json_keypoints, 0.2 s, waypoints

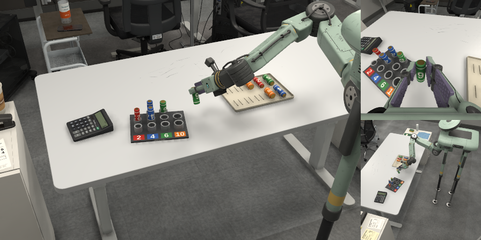R 658 362 133, 72 31 -62, 35 -94 -7, 23. Base. Camera -512 848 956, 75 -27 -61, -35 -94 -1
{"arm": {"points": [571.5, 324.7, 207.5, 650.6, 382.4, 134.6, 665.6, 341.8, 131.7]}, "base": [0.0, 0.0, 0.000]}

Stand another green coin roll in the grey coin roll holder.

{"arm": {"points": [558.9, 358.2, 187.4, 647.8, 417.2, 130.0, 661.2, 385.5, 128.4]}, "base": [-0.2, 0.2, 0.000]}
